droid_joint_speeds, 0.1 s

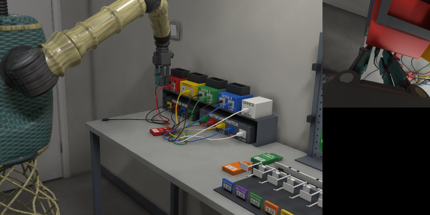R joints 119 -3 45 71 -43 -64 51, 841 155 959, 0 0 -100, -2 -100 0, 28. Torso joints 601. Base. Camera -366 -1544 1413, 56 79 -27, 82 -58 0

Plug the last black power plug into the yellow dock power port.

[0.13, 0.02, 0.03, 0.07, 0.06, -0.05, 0.01, 0.75, 0.001, 0.000, 0.000, 0.00]
